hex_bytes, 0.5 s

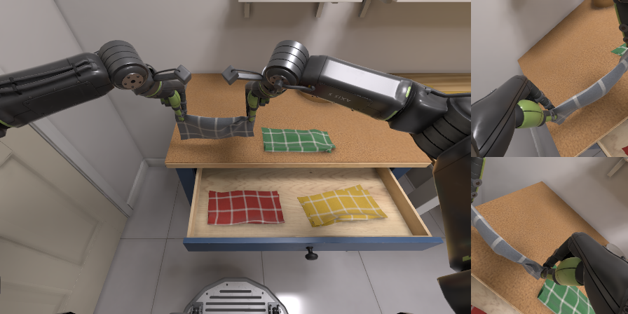R 44 362 457, -8 100 -1, -19 0 98, 0, tips 14 40 126, 17 55 127, 7 45 63, -10 43 56, -22 42 51. L -154 361 455, 9 100 -1, -17 1 -99, 0, tips 14 -42 126, 16 -57 127, 7 -45 63, -10 -43 56, -22 -42 51. Base. Head 0 50. Camera 1307, 0 77 64, 100 0 0

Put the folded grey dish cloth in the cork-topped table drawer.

7986A18058077FE7E3FFF8008008008008008008008008008008008008008008008DD92082B800800800FFF800800800800800800800800800800800800800800800800800800800800
